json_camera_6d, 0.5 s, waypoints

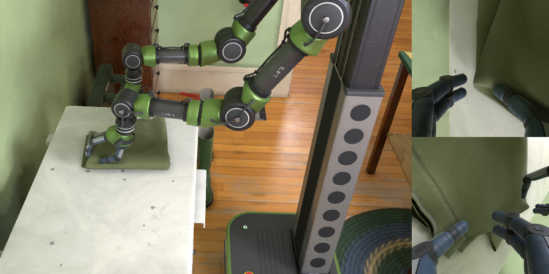R -291 -56 1746, -22 97 -6, -19 -10 -98, 35, tips 0 -26 145, 12 25 146, -12 25 146. L -358 61 1592, -73 54 41, 68 57 46, 38, tips 0 27 145, 12 -28 147, -12 -28 147. Base. Camera 1929, 4 -79 -61
{"right": {"position": [-0.291, -0.056, 1.746], "rotation": [0.958, 0.202, -0.204, -0.188, -0.100, -0.977], "gripper": 0.035, "thumb": [0.000, -0.026, 0.145], "index": [0.012, 0.025, 0.146], "middle": [-0.012, 0.025, 0.146]}, "left": {"position": [-0.358, 0.061, 1.592], "rotation": [-0.018, -0.617, 0.787, 0.680, 0.569, 0.462], "gripper": 0.038, "thumb": [0.000, 0.027, 0.145], "index": [0.012, -0.028, 0.147], "middle": [-0.012, -0.028, 0.147]}, "base": [0.000, 0.000, 0.000]}

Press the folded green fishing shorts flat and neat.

{"right": {"position": [-0.291, -0.056, 1.746], "rotation": [0.958, 0.201, -0.205, -0.188, -0.100, -0.977], "gripper": 0.035, "thumb": [0.000, -0.027, 0.145], "index": [0.012, 0.026, 0.146], "middle": [-0.012, 0.025, 0.146]}, "left": {"position": [-0.359, 0.067, 1.596], "rotation": [-0.018, -0.617, 0.787, 0.679, 0.570, 0.463], "gripper": 0.043, "thumb": [0.000, 0.031, 0.146], "index": [0.012, -0.028, 0.147], "middle": [-0.012, -0.028, 0.147]}, "base": [0.000, 0.000, 0.000]}
